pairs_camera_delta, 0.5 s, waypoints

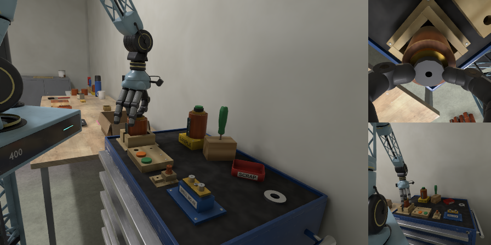R -187 -30 867, -7 96 27, -30 24 -93, 34, tips 0 -31 158, 30 95 176, 0 26 159, -30 95 176. Camera 339, 7 -96 -27

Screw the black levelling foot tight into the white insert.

position x=+1 y=-5 z=-1 rotation rx=-0.1 ry=+1.5 rz=+0.4 grip=+2 thumb thumb_x=+0 thumb_y=-1 thumb_z=+0 index index_x=+0 index_y=+0 index_z=+0 middle middle_x=+0 middle_y=+1 middle_z=+0 ring ring_x=+0 ring_y=+0 ring_z=+0
